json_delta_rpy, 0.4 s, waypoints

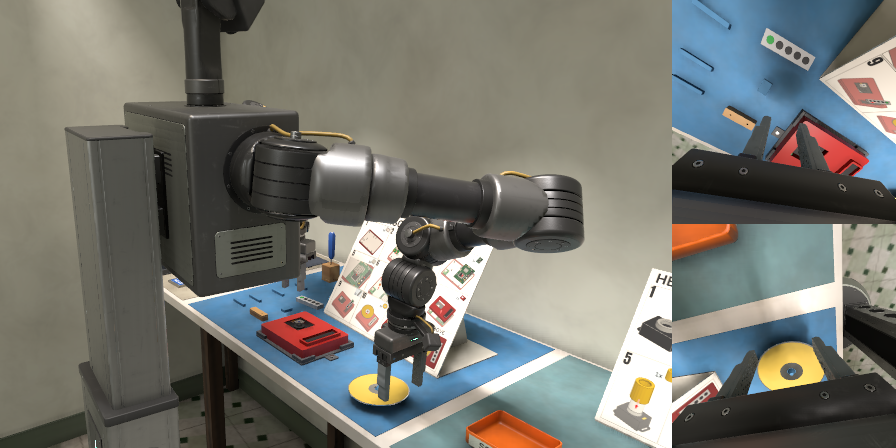R 325 -205 55, 0 5 -100, -100 -9 0, 76. L 369 285 93, 0 0 -100, 44 -90 0, 37. Base. Camera -322 -976 622, 53 81 -25, 84 -54 1

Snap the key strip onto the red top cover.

{"right": {"position": {"x": 0.7, "y": -0.6, "z": -1.2}}, "left": {"position": {"x": 44.0, "y": 31.1, "z": -10.0}, "rotation": {"roll": -0.1, "pitch": 0.0, "yaw": 41.5}}, "base": {"forward": -0.1, "left": 0.0, "turn_left": -0.1}}
